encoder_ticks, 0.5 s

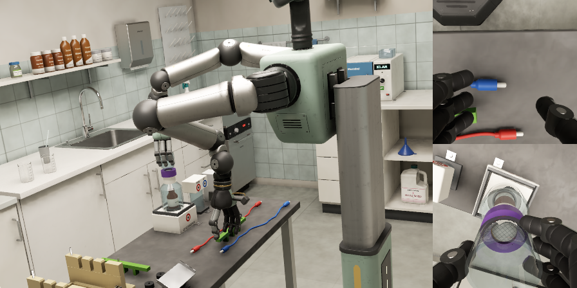R joints 106 -5 -120 59 -71 29 39, 622 13 271, -1 0 -100, -44 90 0, 50, tips 0 -35 144, 23 23 146, 0 33 146, -23 24 146. L joints 85 25 -125 127 -70 -25 96, 313 163 82, 2 13 -99, 8 99 13, 61, tips 0 40 145, 23 -38 146, 0 -39 146, -23 -38 147. Torso joints 928. Base. Camera -561 1554 792, 51 -82 -24, -86 -50 -11
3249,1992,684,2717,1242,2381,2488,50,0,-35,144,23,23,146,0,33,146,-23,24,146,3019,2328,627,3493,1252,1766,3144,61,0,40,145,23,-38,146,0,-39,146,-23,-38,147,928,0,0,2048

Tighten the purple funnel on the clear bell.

3200,1995,776,2663,1157,2304,2859,36,0,1,130,23,3,139,0,13,141,-23,4,140,3020,2328,627,3493,1252,1767,3143,60,0,40,145,23,-39,147,0,-38,146,-23,-39,147,928,0,0,2048
